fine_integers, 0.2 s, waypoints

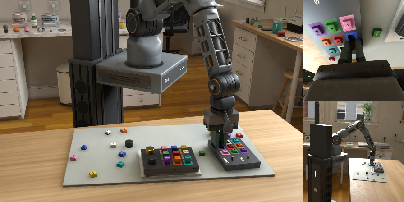R 450 -264 843, 0 0 -100, -81 -58 0, 14. Base. Camera 664 -1269 1392, -38 84 -38, 91 41 1
44966,-26368,84257,-27925,14315,-32,1430,0,0,0

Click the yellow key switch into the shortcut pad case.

44964,-26365,84461,-27932,14317,-53,30,2,0,-6
